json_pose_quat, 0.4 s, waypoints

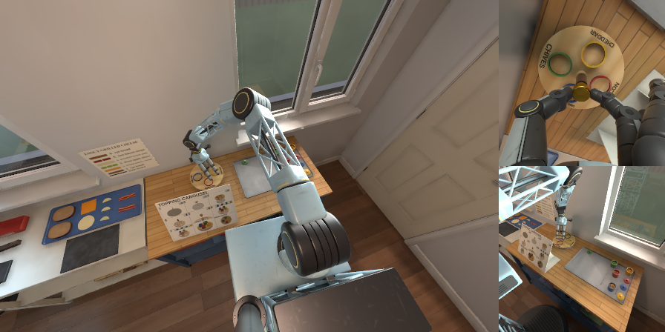R 744 338 159, 0 -1 -100, -84 -54 0, 27, tips 0 -27 176, 30 117 163, 0 23 178, -30 118 163. Base. Camera 10 187 1168, 54 -13 -83, -24 -97 0
{"arm": {"position": [0.744, 0.338, 0.159], "rotation": [0.004, 0.878, -0.478, 0.002], "gripper": 0.027, "thumb": [0.000, -0.027, 0.176], "index": [0.030, 0.117, 0.163], "middle": [0.000, 0.023, 0.178], "ring": [-0.030, 0.118, 0.163]}, "base": [0.000, 0.000, 0.000]}

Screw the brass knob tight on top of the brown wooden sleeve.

{"arm": {"position": [0.743, 0.338, 0.158], "rotation": [0.004, 0.854, -0.520, 0.002], "gripper": 0.012, "thumb": [0.000, -0.017, 0.173], "index": [0.030, 0.104, 0.172], "middle": [0.000, 0.010, 0.173], "ring": [-0.030, 0.105, 0.172]}}
